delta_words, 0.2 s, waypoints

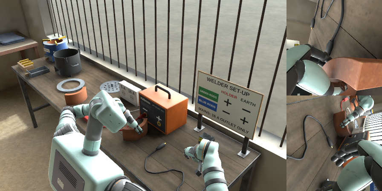R 196 824 807, 32 90 29, -66 0 75, 56, tips 13 5 104, 18 73 105, 3 74 105. L -67 953 1182, 32 90 30, -69 0 73, 21, tips 12 -25 104, 19 -57 105, 4 -60 106. Base. Camera 1010, -2 52 86, 100 3 0

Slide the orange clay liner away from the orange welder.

R right 21 down 11 away 8 ccw 1 close 12t501516499i500490499m500495500 L up 15 cw 1 open 12t500510500i500492500m500492500 B500500500
